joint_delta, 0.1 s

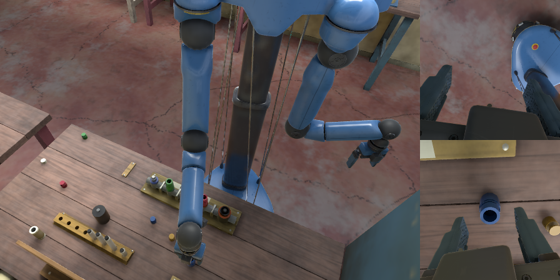R joints -9 29 60 0 -89 16, 600 -130 77, 0 -1 -100, -12 -99 1, 61. L joints 85 -9 122 0 -113 -70, 105 500 142, 0 0 -100, 26 -97 0, 94. Torso joints 835. Base. Camera 884 -41 1135, -61 -9 -79, -18 98 3

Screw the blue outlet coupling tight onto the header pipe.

R500501489500509501500 B500500500
